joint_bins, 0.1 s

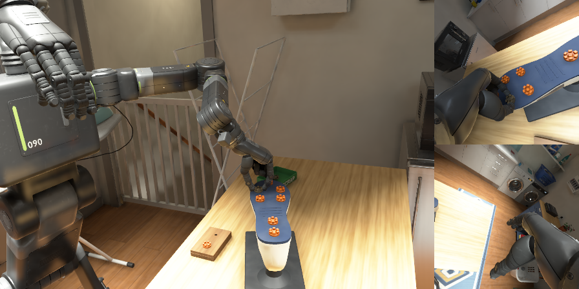R joints 116 37 -72 96 -97 103 -123, 441 -152 1359, 0 0 -100, 100 0 0, 96, tips 15 -12 123, 21 106 124, 4 106 125, -13 107 122, -28 104 102. L joints 90 60 -101 113 49 -83 99, 457 327 1017, 0 -1 -100, -77 -64 0, 8, tips 14 -31 124, 16 -62 125, 6 -45 63, -10 -42 56, -22 -42 51. Torso joints 383. Base. Camera 949 -421 1480, -60 72 -35, 78 62 -6

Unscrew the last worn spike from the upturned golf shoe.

128 128 128 128 128 128 128 255 128 128 128 128 128 128 128 128 128 128 128 128 128 128 128 125 115 132 114 140 106 161 0 128 128 128 128 128 128 128 128 128 128 128 128 128 128 128 128 128 128 128
